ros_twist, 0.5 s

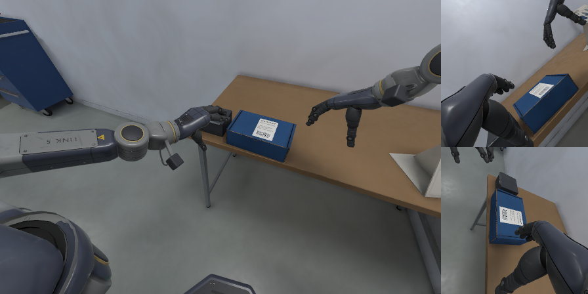R 537 -191 999, -2 -3 -100, 66 75 -4, 96, tips 15 -12 123, 21 106 124, 4 106 125, -13 107 122, -28 105 102. L 499 129 963, 52 -38 -77, -62 45 -64, 96, tips 15 13 123, 21 -104 125, 4 -106 126, -12 -107 122, -28 -104 102. Base. Head 13 45. Camera 112 19 1309, 68 16 -71, 23 -97 0

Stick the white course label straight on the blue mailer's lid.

right_twist: {linear: {x: 0.000, y: 0.000, z: 0.000}, angular: {x: 0.00, y: 0.00, z: 0.00}}
right_gripper: {position: 0.096}
right_thumb: {thumb_x: 0.000, thumb_y: 0.000, thumb_z: 0.000}
right_index: {index_x: 0.000, index_y: 0.000, index_z: 0.000}
right_middle: {middle_x: 0.000, middle_y: 0.000, middle_z: 0.000}
right_ring: {ring_x: 0.000, ring_y: 0.000, ring_z: 0.000}
right_little: {little_x: 0.000, little_y: 0.000, little_z: 0.000}
left_twist: {linear: {x: 0.000, y: -0.002, z: 0.001}, angular: {x: 0.00, y: 0.00, z: 0.00}}
left_gripper: {position: 0.096}
left_thumb: {thumb_x: 0.000, thumb_y: 0.000, thumb_z: 0.000}
left_index: {index_x: 0.000, index_y: 0.000, index_z: 0.000}
left_middle: {middle_x: 0.000, middle_y: 0.000, middle_z: 0.000}
left_ring: {ring_x: 0.000, ring_y: 0.000, ring_z: 0.000}
left_little: {little_x: 0.000, little_y: 0.000, little_z: 0.000}
cmd_vel: {linear: {x: 0.000, y: 0.000}, angular: {z: 0.000}}
head: {pan: 0.00, tilt: 0.00}
